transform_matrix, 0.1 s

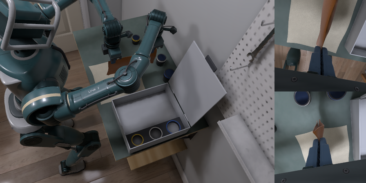R 557 -21 205, 0 0 -100, 0 -100 0, 2. L 361 -23 206, 0 1 -100, 0 -100 -1, 2. Base. Camera 166 -658 1119, 23 42 -87, 93 -36 7
right matrix: 1.000 -0.003 -0.003 0.557 -0.003 -1.000 0.004 -0.021 -0.003 -0.004 -1.000 0.205; gripper: 0.002
left matrix: 1.000 -0.002 0.000 0.361 -0.002 -1.000 0.008 -0.023 0.000 -0.008 -1.000 0.206; gripper: 0.002
base: 0.000 0.000 0.000

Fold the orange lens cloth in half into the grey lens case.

right matrix: 1.000 -0.003 -0.003 0.558 -0.003 -1.000 0.003 -0.021 -0.003 -0.003 -1.000 0.205; gripper: 0.000
left gripper: 0.000
base: 0.000 -0.034 0.002
